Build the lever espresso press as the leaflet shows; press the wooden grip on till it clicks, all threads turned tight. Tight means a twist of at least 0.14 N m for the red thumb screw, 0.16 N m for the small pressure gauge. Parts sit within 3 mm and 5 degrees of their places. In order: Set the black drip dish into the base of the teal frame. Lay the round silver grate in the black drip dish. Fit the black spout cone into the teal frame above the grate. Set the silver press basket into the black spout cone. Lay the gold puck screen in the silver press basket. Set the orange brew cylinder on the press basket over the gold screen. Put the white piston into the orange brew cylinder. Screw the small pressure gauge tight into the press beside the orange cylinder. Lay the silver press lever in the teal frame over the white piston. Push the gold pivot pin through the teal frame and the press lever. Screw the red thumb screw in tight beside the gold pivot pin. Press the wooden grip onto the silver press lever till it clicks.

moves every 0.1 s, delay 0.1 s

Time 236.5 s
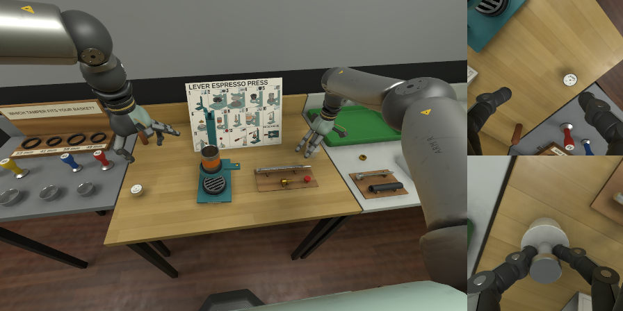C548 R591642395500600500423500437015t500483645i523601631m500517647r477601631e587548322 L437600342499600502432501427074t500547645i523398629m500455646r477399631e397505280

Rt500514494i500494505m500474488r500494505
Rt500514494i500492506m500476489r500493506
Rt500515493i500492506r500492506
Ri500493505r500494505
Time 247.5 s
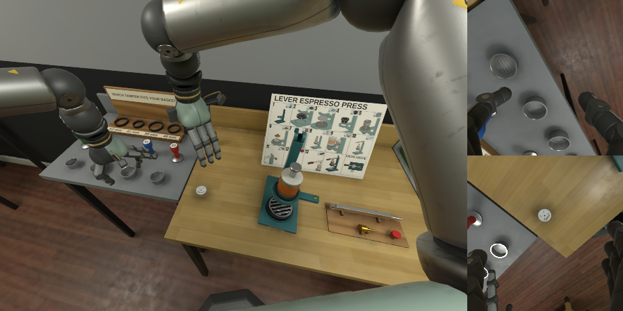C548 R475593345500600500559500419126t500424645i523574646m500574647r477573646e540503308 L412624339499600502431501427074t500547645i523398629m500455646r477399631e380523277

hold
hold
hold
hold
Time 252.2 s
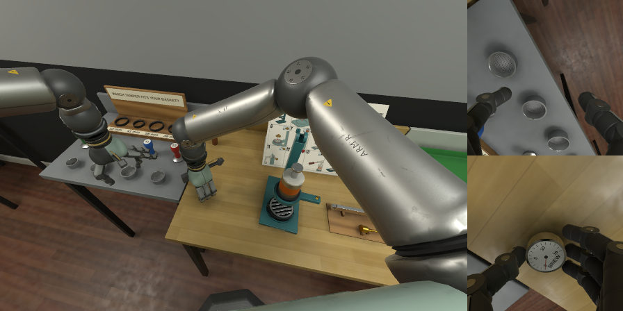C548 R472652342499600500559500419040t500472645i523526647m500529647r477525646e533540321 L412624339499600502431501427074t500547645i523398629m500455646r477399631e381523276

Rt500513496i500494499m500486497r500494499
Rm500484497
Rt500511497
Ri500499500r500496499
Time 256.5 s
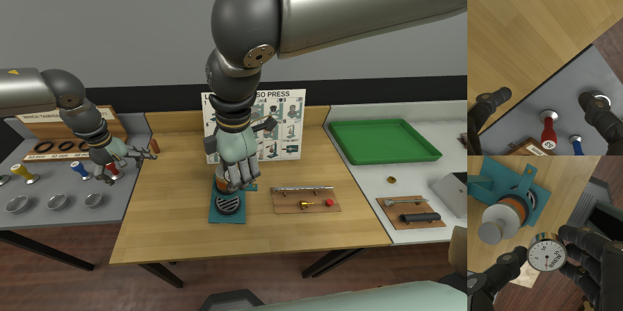C548 R501587312499600500552500415039t500472645i523523646m500530647r477522646e574498305 L412624339499600502431501427074t500547645i523398629m500455646r477399631e379523276

hold
hold
hold
hold
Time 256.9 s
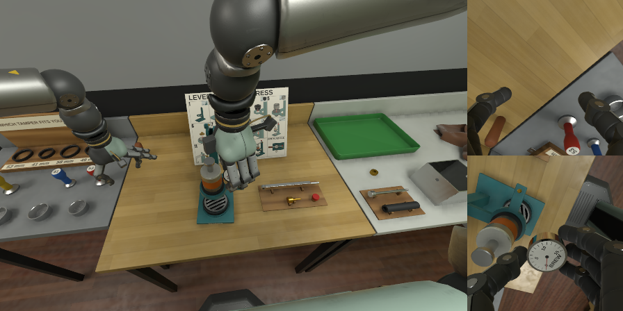C548 R501587313499600500552500415039t500472645i523523646m500529647r477522646e574498306 L412624339499600502432501427074t500547645i523398629m500455646r477399631e380524276

R504499498501500500500
hold
R502499499
hold
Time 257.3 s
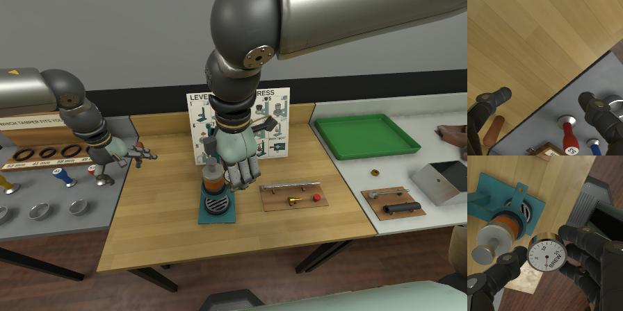C548 R502587313500600500552500415039t500472645i523523646m500529647r477522646e575498306 L412624339499600502431501427074t500547645i523398629m500455646r477399631e381523276

hold
hold
R504507505
R507516512
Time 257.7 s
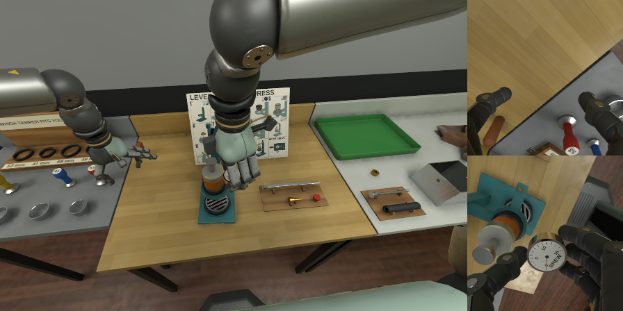C548 R501587313500600500552500415039t500472645i523523646m500529647r477522646e575498306 L412625339499600502431501427074t500547645i523398629m500455646r477399631e381524276

R510527521
R512534529
R513535530
R512530525
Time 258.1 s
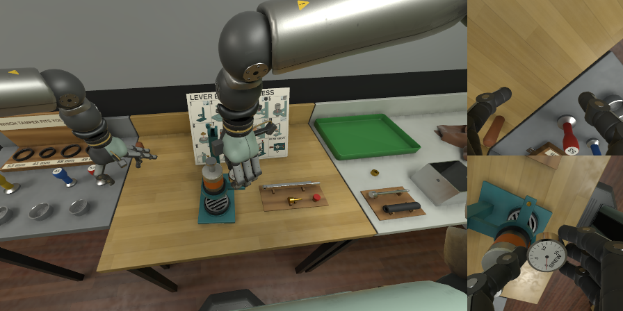C548 R505597322500600500552500415039t500472645i523523646m500529647r477522646e576505311 L412624339499600502431501427074t500547645i523398629m500455646r477399631e381524276

R508524515
R504517506
R501508500e497503502
R500502499
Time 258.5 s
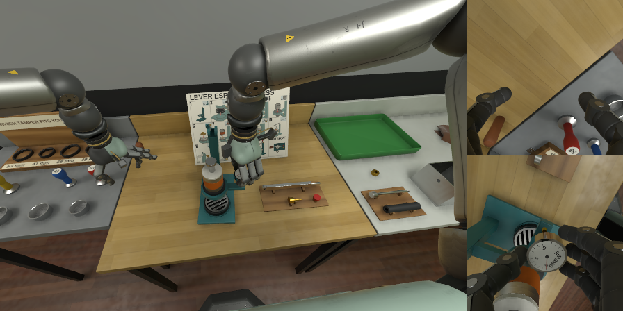C548 R508609329500600500552500415039t500472645i523523646m500529647r477522646e577511314 L412624339499600502431501427074t500547645i523398629m500455646r477399631e381523276

R501499499
hold
hold
hold
R502507500499500500500
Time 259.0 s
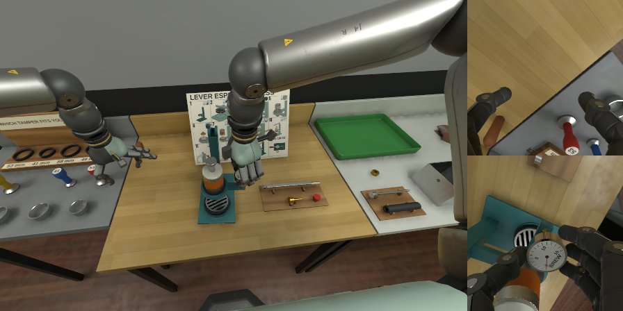C548 R508609330500600500552500415039t500472645i523523646m500529647r477522646e576511314 L412624339499600502431501427074t500547645i523398629m500455646r477399631e381523276

R503514502
R503514502
R501509500
R501507499
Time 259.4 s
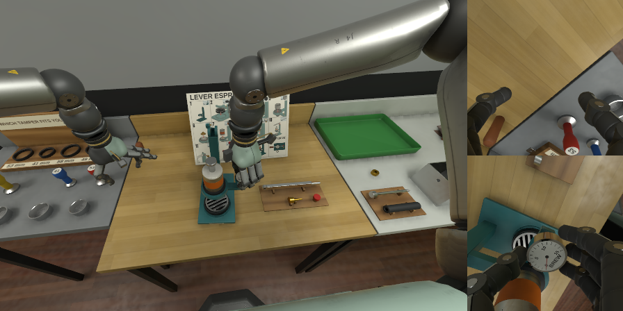C548 R509614331500600499552499415039t500472645i523523646m500529647r477522646e576514316 L412624339499600502431501427074t500547645i523398629m500455646r477399631e381523276

R501506499
Rm500492498
R501501499500505500500
R501501499500524500500
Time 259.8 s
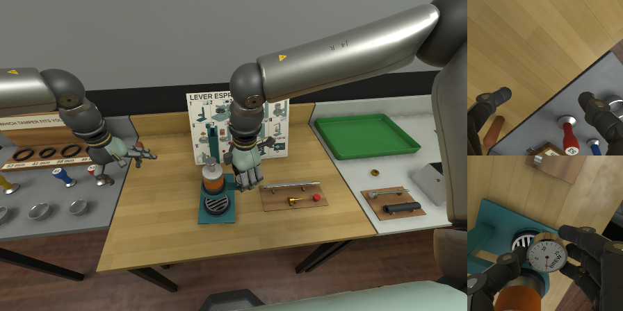C548 R508616331500600499552499415039t500472645i523523646m500529647r477522646e576515317 L412624339499600502431501427074t500547645i523398629m500455646r477399631e381523276

R501501499500543500500e503508503
R502500499500552500500m500491498
R502500499500555499500t500506499m500490498
R501500499500555499500e501510504
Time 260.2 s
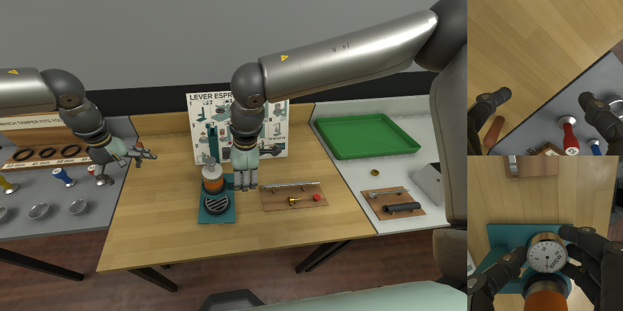C548 R509616331500600499502499400039t500473645i523523646m500530647r477522646e577518317 L412624339499600502431501427074t500547645i523398629m500455646r477399631e381523276

R501500499500550499500e498498500
R501500499500533500500m500492499
R501500499500513500500e497496499
hold
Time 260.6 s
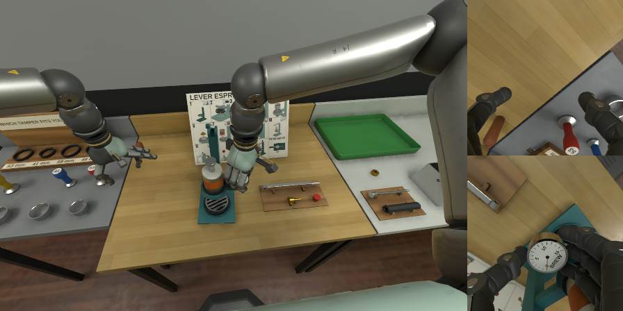C548 R509617330500600499439499420039t500473645i523523646m500530647r477522646e578519318 L412624339499600502431501427074t500547645i523398629m500455646r477399631e381524276

Rt500504499
Rt500503499m500494499
R500499499t500501500m500498500
R500499498500495500500t500499500m500501500r500501500
R500499498500476500500i500501500
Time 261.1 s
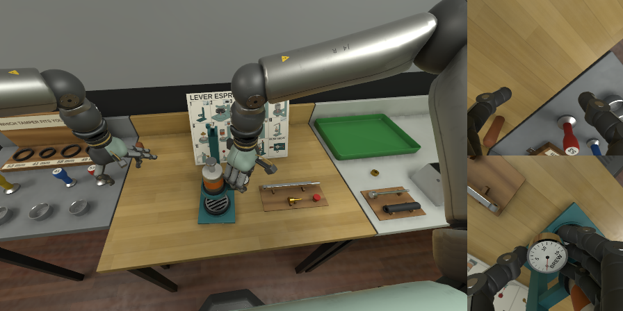C548 R509616330500600499438499422040t500472645i523523646m500530647r477522646e577518318 L412625339499600502431501427074t500547645i523398629m500455646r477399631e381524276

R500499498500456501500i500502500m500501500r500502500
R500499498500447501500t500499500m500502500r500502500e496491497
R500499498501445501500t500498500i500504500m500504500r500504500
R500499498501445501500t500493499i500508500m500506499r500509500
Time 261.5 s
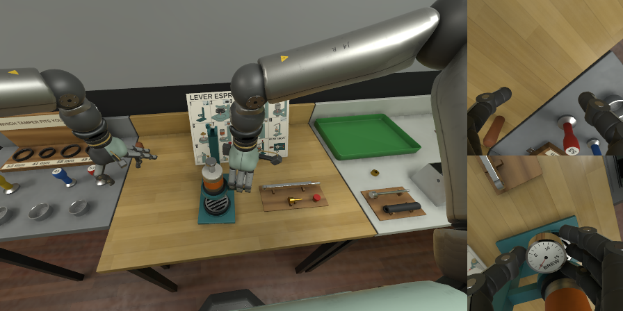C548 R509617330500600499488499401043t500470645i523524646m500531647r477524646e576515316 L412625339499600502431501427074t500547645i523398629m500455646r477399631e381524276

R501499498500444501500t500493499i500508500e495490496
R501499499500445501500t500494499m500502499r500506500
R501500499500450501500t500502500i500498500m500498500r500498500
R501500499500468501500t500505500i500496500m500494500r500495500
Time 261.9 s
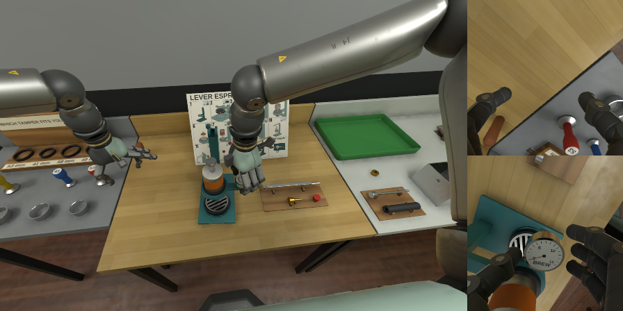C548 R509616330500600500564500423055t500464645i523532646m500537646r477532646e574511315 L412625339499600502431501427074t500547645i523398629m500455646r477399631e381524276

Rt500505500m500490500
Rt500505500i500496500m500495500r500496500
R502499499500504500500t500505500m500495500
R501499499500523499500t500501500i500501500m500501500r500501500e499502501
